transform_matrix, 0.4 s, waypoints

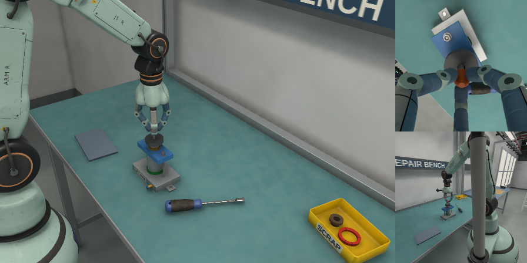R 361 -3 1037, 0 0 -100, 46 -89 0, 13, tips 0 -13 145, 13 8 145, -13 7 145. Base. Camera -123 -710 1591, 57 61 -55, 74 -67 3
matrix: 0.890 0.456 -0.001 0.361 0.456 -0.890 -0.001 -0.003 -0.002 0.001 -1.000 1.037; gripper: 0.013; thumb: 0.000 -0.013 0.145; index: 0.013 0.008 0.145; middle: -0.013 0.007 0.145
base: 0.000 0.000 0.000

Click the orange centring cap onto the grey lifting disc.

matrix: 0.893 0.450 -0.004 0.363 0.450 -0.893 0.006 -0.002 -0.001 -0.007 -1.000 1.021; thumb: 0.000 0.008 0.131; index: -0.014 -0.008 0.124; middle: 0.016 -0.008 0.124
